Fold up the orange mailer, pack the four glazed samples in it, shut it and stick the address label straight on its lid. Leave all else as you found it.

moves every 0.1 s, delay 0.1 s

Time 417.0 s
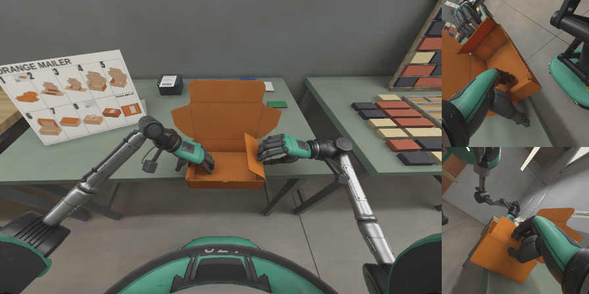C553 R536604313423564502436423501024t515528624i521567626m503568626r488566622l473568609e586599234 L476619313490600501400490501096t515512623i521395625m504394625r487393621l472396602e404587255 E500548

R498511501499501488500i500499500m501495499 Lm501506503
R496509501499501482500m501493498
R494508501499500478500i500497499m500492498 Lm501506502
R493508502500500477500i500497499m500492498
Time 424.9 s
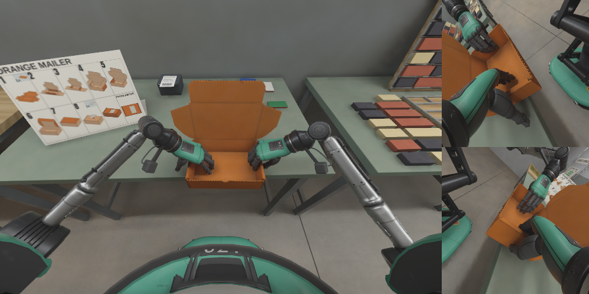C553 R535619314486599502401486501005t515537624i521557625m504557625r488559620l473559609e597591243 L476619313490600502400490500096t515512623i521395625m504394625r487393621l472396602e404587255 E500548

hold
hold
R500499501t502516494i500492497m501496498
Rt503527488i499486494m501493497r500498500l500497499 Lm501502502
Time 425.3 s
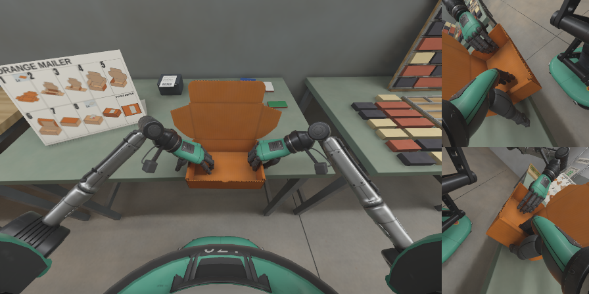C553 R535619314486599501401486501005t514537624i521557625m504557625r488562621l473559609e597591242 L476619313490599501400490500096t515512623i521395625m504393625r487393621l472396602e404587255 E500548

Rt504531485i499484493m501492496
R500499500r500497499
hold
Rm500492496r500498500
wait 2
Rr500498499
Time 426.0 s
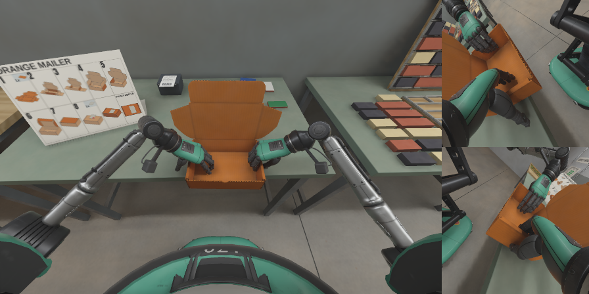C553 R535619314486599501401486501004t515538623i521556625m504557625r488558620l473559609e597591242 L476619313490600501400490501096t515512623i521395625m504394625r487393621l472396602e404587255 E500548

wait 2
R499501501t503524490i500488495m500494497r500499500
R499504501t503519493i500490496m500495498
R500506501t502516494i500492497m500496498r500500501 Lm500502502
R500508500t501513496i499494498m501497499l500498500
R500508500t501512496i499495498r500499500
R500508500t501510496
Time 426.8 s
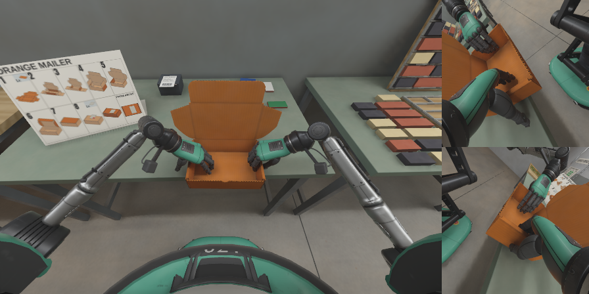C553 R535619314486599502401486501005t515537624i521557625m504557625r488559621l473559609e597591243 L476619313490599502400490500096t515512623i521395625m504393626r487393621l472396602e404587255 E500548

R500509501t501510497m500498499
Rt501509498i500496499l500497499
Rt501508498 Lm501502501
R500508500
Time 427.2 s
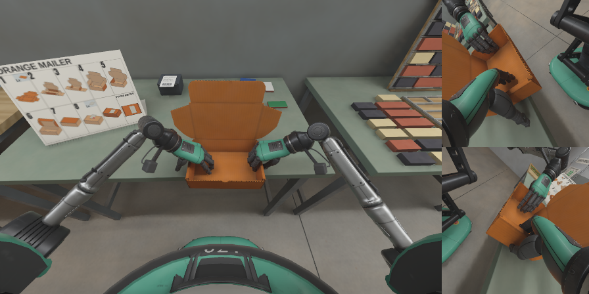C553 R535620314486599502401486501005t515537624i521557625m504557625r488558621l473558609e597591242 L476619313490600502400490500096t515512623i521395625m504394626r487393621l472396602e404587255 E500548

Rm500498500
Rl500498500
Rt501508498
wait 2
R500501501t501504499i500498500m500499500l500499500
Rt500501500i500501500m500501500l500501500
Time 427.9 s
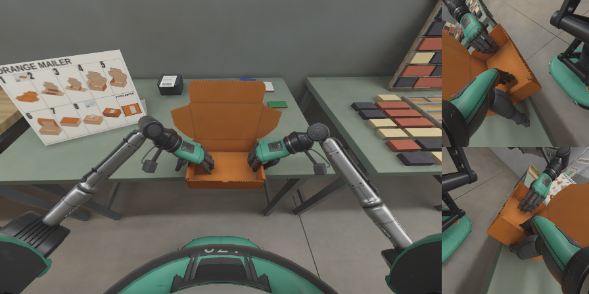C553 R535620314486599502401486501005t515537624i521557625m504557625r488558621l472558610e597591242 L476619313490600502400490500096t515512623i521395625m504393625r487393621l472396602e404587255 E500548

R500501500t500499500r500501500
Rt500499500i500502500m500502500r500502500l500502500
R500500500t500498500i500502500m500502500r500503500l500502500
R500499500t500497500i500503500m500503500r500503500l500502500
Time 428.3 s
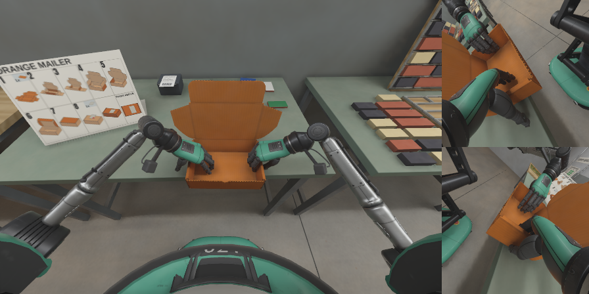C553 R535620314486599501401486502009t515535624i521559625m504559625r488559621l473560610e597591242 L476619313490600501400490501096t515512623i521395625m504394625r487393621l472396602e404587255 E500548

Rt500491500i500508500m500508500r500509500l501507500
Ri500508500m500508500l501507500
R500500501i500506500m500506500l500507499
Ri500503500l499505499
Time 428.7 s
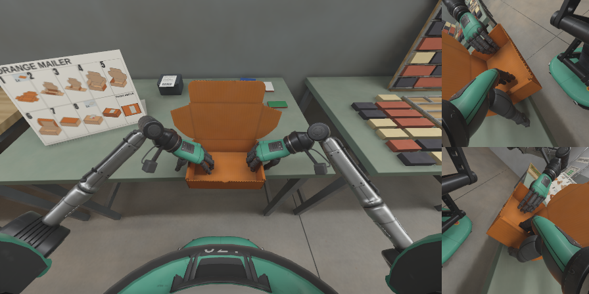C553 R535619314486599501401486502023t515528624i521566625m504566625r488567621l474566610e597591242 L476619313490600501400490501096t515512623i521395625m504394625r487393621l472396602e404587255 E500548

R500497501 Lm500502502
R500481501
R500465500
R501462500 Lm500502501
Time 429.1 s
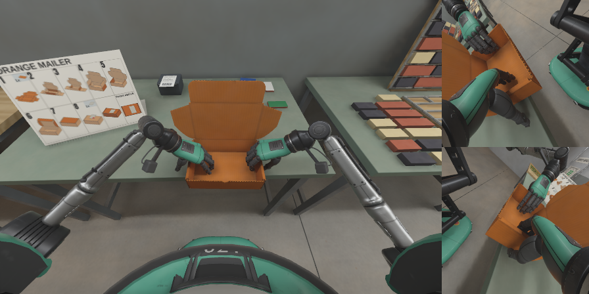C553 R535616314486599501401486502028t515526624i521568625m504568625r488569621l473571609e597591243 L476619313490600501400490501096t515512623i521395625m504394625r487393621l472396602e404587255 E500548

R503469501499500498500
R508477502499500494500
R511484503499500490500
R510495503499501491500
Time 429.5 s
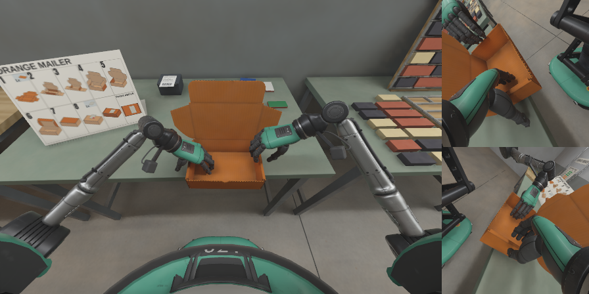C553 R536602314490599501401490502028t515526624i521569625m504568625r488569621l473571609e600587248 L476619313490600501400490501096t515512623i521395625m504394625r487393621l472396602e404587255 E500548

R507503502499500494500
R504504501500500497500
Lm500502502
hold
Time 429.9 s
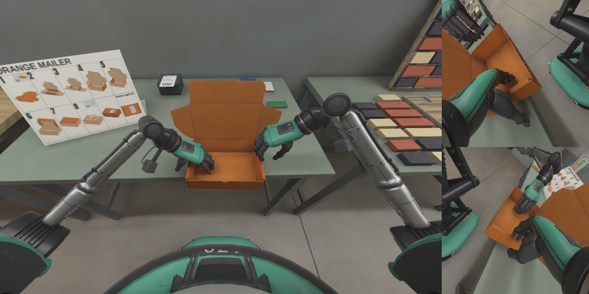C553 R540602314499600500400499502028t515526624i521569625m504568625r488569621l473571609e601585251 L476619313490600501400490501096t515512623i521395625m504394625r487393621l472396602e404587255 E500548

hold
R500502501
R500504501
R500505501
R500505501
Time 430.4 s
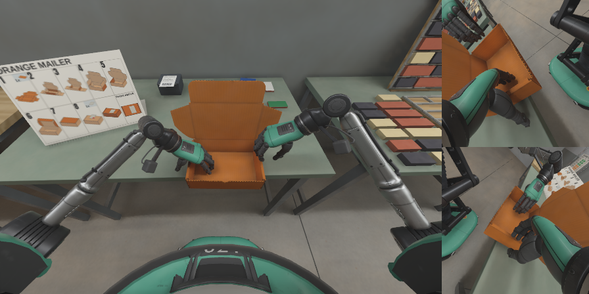C553 R540602315499600500400499502028t515526624i521569625m504568625r488569621l473571609e601585250 L476619313490600501400490501096t515512623i521395625m504394625r487393621l472396602e404587255 E500548

R500505501
R500505501
R500507501
R500509501
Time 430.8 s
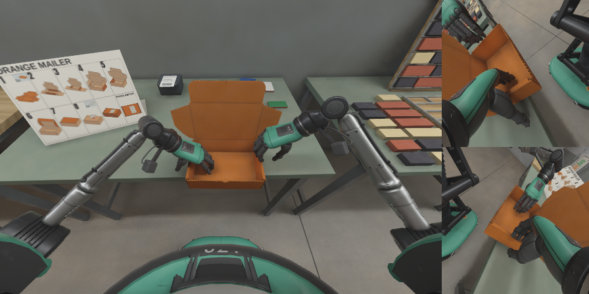C553 R540604315499600500400499502028t515526624i521568625m504568625r488569621l473571609e601585250 L476619313490600501400490501096t515512623i521395625m504393625r487393621l472396602e404587255 E500548

R501510501
R501512501i500502501
R501513501i500503501m500502500
R501501502500500499500i500504502m500503501
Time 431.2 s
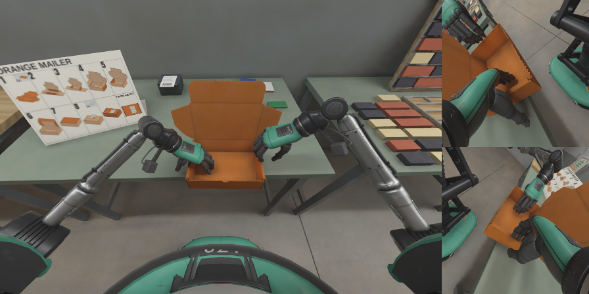C553 R540604315498600501400498502026t515525624i521566624m504567625r488569621l473571609e601585250 L476619313490600502400490500096t515512623i521395625m503393625r487393621l472396602e404587255 E500548

R502500501
R501501501500500499500i500504502
Rm500499500
Rm500499500
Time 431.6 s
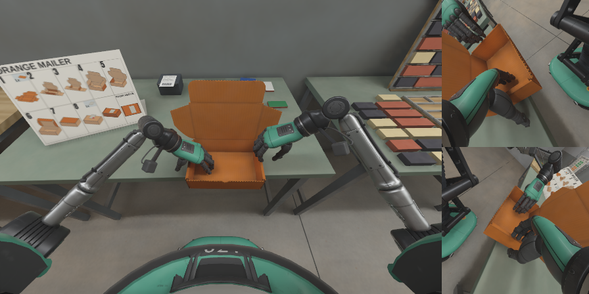C553 R540603315498600500400498503029t515525624i521569626m504570626r488569621l473571609e601585250 L476619313490600501400490501096t515512623i521395625m504394625r487393621l472396602e404587255 E500548

hold
R500501501500500498500i500503500 Lm501502502
R498497500
R495494500
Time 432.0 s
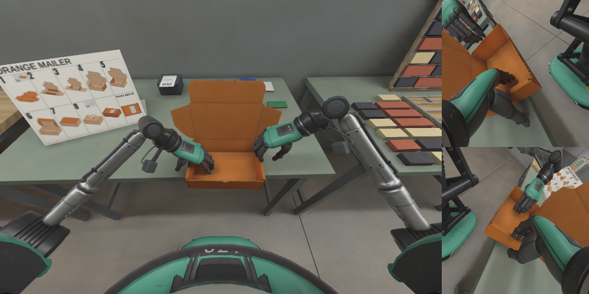C553 R540603315499600500400499503029t515525624i521569626m504569626r488569621l473571609e601585250 L476619313490600501400490501096t515512623i521395625m504394625r487393621l472396602e404587255 E500548

R491495500499499499500i500499500
R488499499i500498499
R489505499i500498499 Lm500502501
R491511500
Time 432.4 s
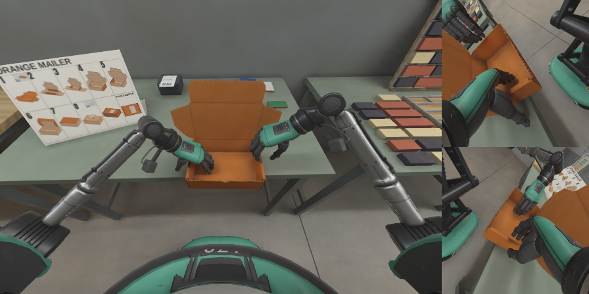C553 R537602314500600499400500502029t515525624i521570626m504569626r488569621l473571609e600585253 L476619313490600501400490501096t515512623i521395625m504394626r487393621l472396602e404587255 E500548

R496516500500500501500
R499520501500500502500
R501522501500500503500
R500520501
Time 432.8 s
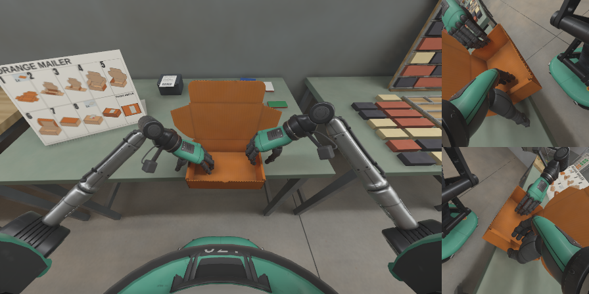C553 R535608314499600499400499502029t515525624i521569625m504569626r488569621l473571609e599587250 L476619313490600501400490501096t515512623i521395625m504394625r487393621l472396602e404587255 E500548

R500512501500500501500
R500504500500500501500
hold
hold
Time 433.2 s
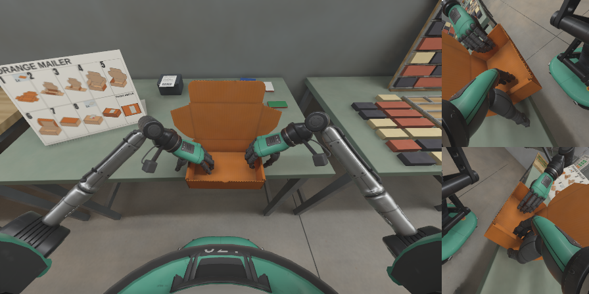C553 R535614314497600499400497502029t515525624i521569625m504569626r488569621l473571609e599588248 L476619313490600501400490501096t515512623i521395625m504394625r487393621l472396602e404587255 E500548

R500500501t500504500i500497500m500496500r500497500l500496500 L498501499t500497501i500504501m500505501r500504500l500503502
Rt500505500i500496500m500494500r500496500l500495500 L498495500t500496501i500505501m500505500r500506500
Rt500505500i500496500r500496500l500495500 L495494503498501501500t500496501l500503502
Rt500504500i500496500m500494500r500496500l500496500 L493495506498501496500t500495501i500499499m500504500r500505500l500504502
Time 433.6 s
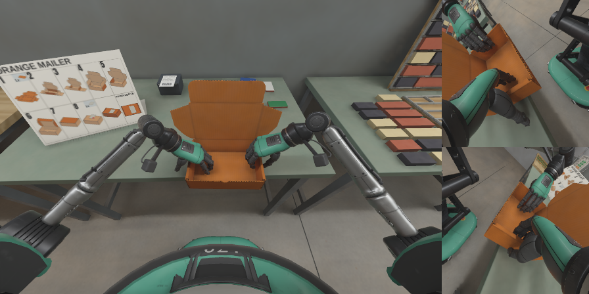C553 R535613314496600499400497502023t515528624i521567625m504565626r488567621l473568609e599588247 L476618313488599500401488501096t515510624i521401626m504397626r487397621l472398604e404587255 E500548

Rt500504500i500496500m500494500r500496500l500496500 L493496505499500492500t500494500m500505500r500506500
Rt500504500i500496500m500494500r500496500l500496500 L496496502500500489500i500496498m500505500r500506500l500503501
Rt500504500i500496500m500494499r500496500l500496500 L498497500500500492500t500496500i500496498m500505500r500506500
Rt500504500i500496500m500496499r500496500l500496500 Lt500496500i500496498m500505500r500506500
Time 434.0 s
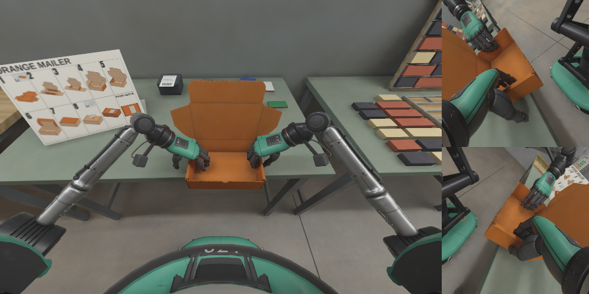C553 R535613314496600499400497502012t515533624i521562625m504558626r488562621l473563609e599588247 L474616315499600499400499502084t515502625i521405627m504403625r487404621l472402606e402587253 E500548

Rt500499500i500496500m500500499r500496500l500496500 Lt500495500i500491498m500505500r500506500l500504502
Ri500495500r500496500l500496500 Lm500505500r500506500l501509504
Rt500500499i500495500r500496500l500496500 Lt500496500m500505500r500505500l501514503
Ri500495500r500495500l500496500 Lt500496500m500505500r500505500l500509502
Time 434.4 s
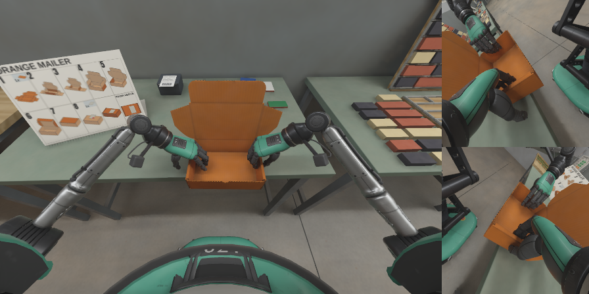C553 R535613314496600499400496502009t515533625i521557625m504557625r488557621l473558609e599588247 L474616314502600499400502502078t515497624i521400626m504409625r488411621l472406608e402587253 E500548

Rt501509498i500498499m500499500r500499500 Lt500496500m500505500r500505500l500504500
Rt502517495i500495497m500497499r500499499 Lt500496500m500505500r500505500l500503500
Rt502523492i499492496m500495498r500498499 Lt500496500m500505500r500505500l500504500
Rt502520493 Lt500496500m500505500r500505500l500504500
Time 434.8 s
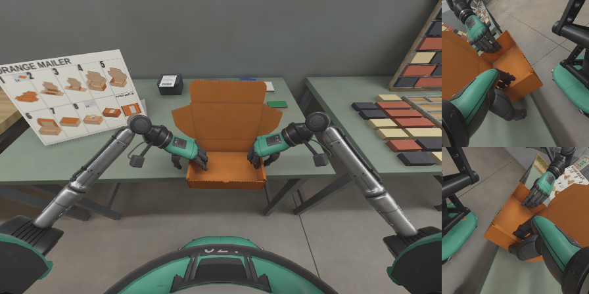C553 R535613314497600499400497501006t515535624i521555625m504556625r487555622l473555609e599588247 L474616314502600499400502502072t515493624i521398625m504415625r488418621l473417609e402587253 E500548

Ri499489495m501495498r501497499 Lt500496500m500505500r500505500l500503500
Rr501497499l500499500 Lt500496500m500505500r500505500l500504500
R500500500 Lt500496500m500505500r500505500
Rt501518493i500489496 Lt500496500m500505500r500505500l500504500
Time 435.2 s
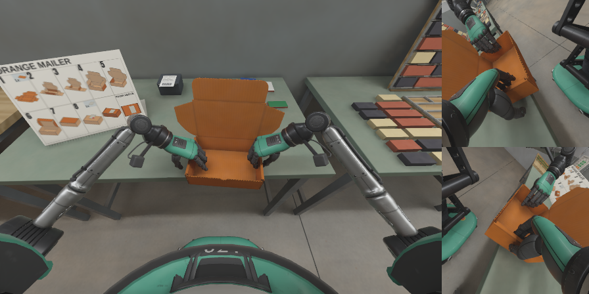C553 R535613314497600499400497501004t516537624i520556625m504556625r488555622l473554609e599588247 L474616314502600499400502502064t515488624i521398625m504421625r488424621l473422609e402587253 E500548

Lt500496500m500505500r500505500l500504500
Lt500496500m500505500r500505500l500504500
Lt500496500m500505500r500505500l500504500
Lt500496500m500505500r500505500l500504500
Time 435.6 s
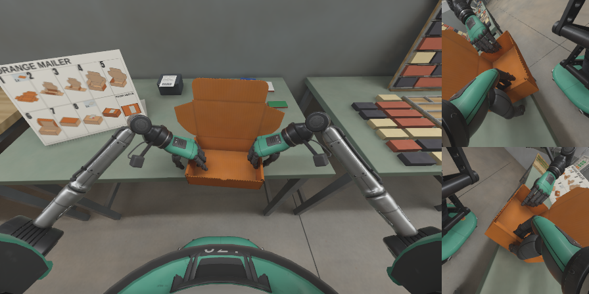C553 R535613314497600500400497501004t516537624i521556625m505556625r488555622l473554609e599588247 L474616314502600499400502502056t515484624i521398625m504428625r488430621l473427609e402587253 E500548

Lt500496500m500505500r500505500l500505500
Rl501499500 Lt500496500m500505500r500505500l500505500
Lt500496500m500505500r500505500l500505500
Lt500496500m500505500r500499500l500505500
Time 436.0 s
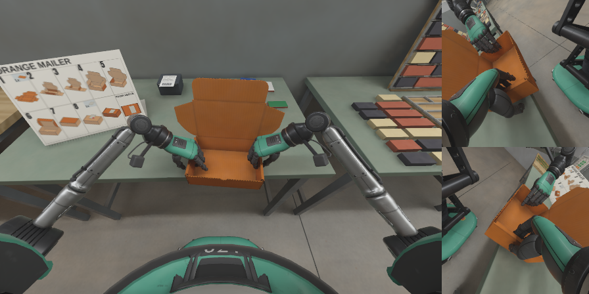C553 R535613314497600500400497501004t516537624i521556625m505556625r488555622l473554609e599588247 L474616314502600499400502502048t515479625i521398625m504434625r488436622l473432610e402587253 E500548

Lt500496500m500505500r500499500l500506500
Lt500496500m500505500l500506500
Lt500496500m500500499l500501500
Lt500495500
